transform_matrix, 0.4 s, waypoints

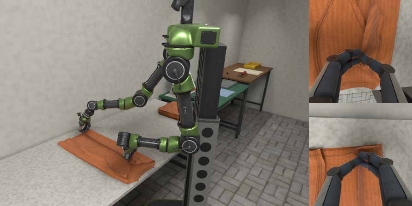R 710 -269 846, 24 -34 -91, -56 -81 16, 0, tips 0 -5 142, 12 5 144, -12 6 144. L 321 57 855, 15 -31 -94, -59 -79 17, 0, tips 0 6 142, 12 -7 144, -12 -7 144. Base. Camera 153 1216 1670, 2 -93 -36, -100 -4 3
right matrix: 0.792 -0.563 0.238 0.710 -0.473 -0.811 -0.344 -0.269 0.386 0.159 -0.909 0.846; gripper: 0.000; thumb: 0.000 -0.005 0.142; index: 0.012 0.005 0.144; middle: -0.012 0.006 0.144
left matrix: 0.796 -0.586 0.148 0.321 -0.525 -0.791 -0.314 0.057 0.301 0.172 -0.938 0.855; gripper: 0.000; thumb: 0.000 0.006 0.142; index: 0.012 -0.007 0.144; middle: -0.012 -0.007 0.144
base: 0.000 0.000 0.000

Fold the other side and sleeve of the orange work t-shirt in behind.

right matrix: 0.790 -0.563 0.242 0.711 -0.471 -0.810 -0.348 -0.267 0.392 0.161 -0.906 0.835; thumb: 0.000 0.003 0.138; index: 0.012 -0.002 0.141; middle: -0.012 -0.001 0.142
left matrix: 0.794 -0.589 0.148 0.323 -0.527 -0.790 -0.313 0.060 0.302 0.171 -0.938 0.839; thumb: 0.000 -0.018 0.126; index: 0.012 0.012 0.134; middle: -0.012 0.013 0.134
